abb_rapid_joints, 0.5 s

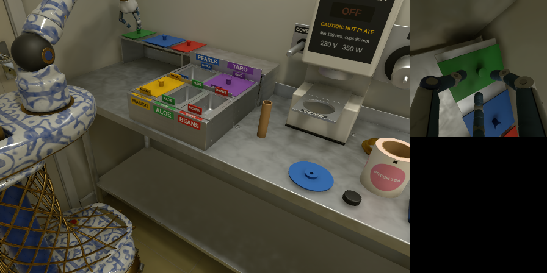R joints -19 49 9 54 -13 50 73, 727 267 1074, 45 14 -88, 66 -72 23, 49, tips 0 -33 146, 28 17 146, -28 16 147. Torso joints 575. Base. Camera -358 -887 1425, 70 44 -56, 56 -83 5
MoveAbsJ [-18.5,48.9,9.4,53.9,-13.1,50.0,73.5], vmax, fine, tool0;
g_MoveTo 49.4;
Set_thumb [0.0,-33.0,146.5];
Set_index [28.0,16.6,146.1];
Set_middle [-28.1,16.3,146.5];
Set_torso [575.2];
Set_base [0.0,0.0,0.0];

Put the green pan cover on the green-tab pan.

MoveAbsJ [-19.1,55.5,8.7,46.8,-13.4,50.2,73.2], vmax, fine, tool0;
g_MoveTo 36.0;
Set_thumb [0.0,-24.2,146.4];
Set_index [23.1,13.3,146.1];
Set_middle [-21.4,11.9,146.5];
Set_base [0.1,0.2,0.0];
